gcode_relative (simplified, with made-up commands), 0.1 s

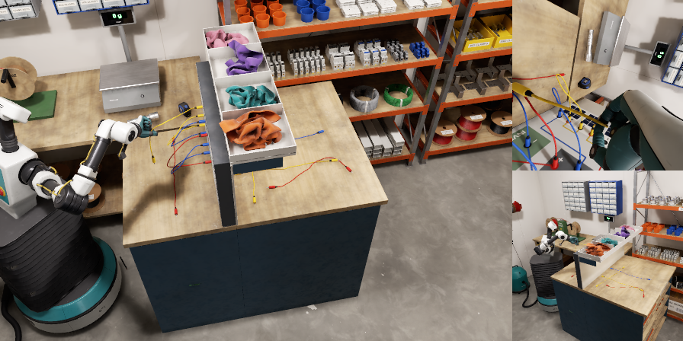R 470 -499 311, 76 -36 -55, 30 93 -20, 0, tips 16 42 107, 19 51 108, 6 45 63, -10 43 56, -22 42 51. Base. Camera -464 -1761 1691, 53 42 -73, 60 -80 -3

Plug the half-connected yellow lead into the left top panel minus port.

G91 G1 X-0.7 Y0.4 Z-0.6
